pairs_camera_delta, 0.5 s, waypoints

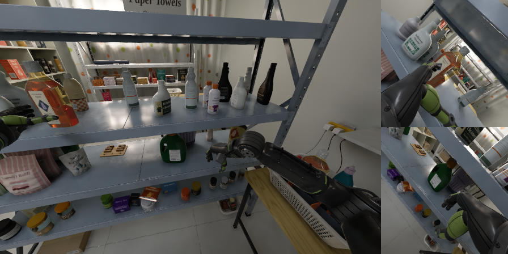R 110 165 560, -3 82 57, -52 -50 70, 56, tips 15 11 124, 24 82 125, 6 83 125, -10 40 66, -22 39 59. L -479 -52 419, 40 -43 81, 91 23 -33, 96, tips 15 35 108, 21 -127 109, 4 -128 109, -12 -129 106, -30 -124 85. Base. Head -7 30. Camera 1435, 0 -87 -50

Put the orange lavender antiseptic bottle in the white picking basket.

R: position x=+0 y=+0 z=+0 grip=-1 thumb thumb_x=+0 thumb_y=+0 thumb_z=+0 index index_x=+0 index_y=+0 index_z=+0 middle middle_x=+1 middle_y=+0 middle_z=+0 ring ring_x=+0 ring_y=+0 ring_z=+0 little little_x=+1 little_y=+0 little_z=-1 | L: position x=-102 y=-33 z=+11 rotation rx=+1.0 ry=-11.8 rz=-8.7 thumb thumb_x=+0 thumb_y=+0 thumb_z=+0 index index_x=+0 index_y=+0 index_z=+0 middle middle_x=+0 middle_y=+0 middle_z=+0 ring ring_x=+0 ring_y=+0 ring_z=+0 little little_x=+0 little_y=+0 little_z=+0 | base forward=+0 left=+0 turn_left=+0.0
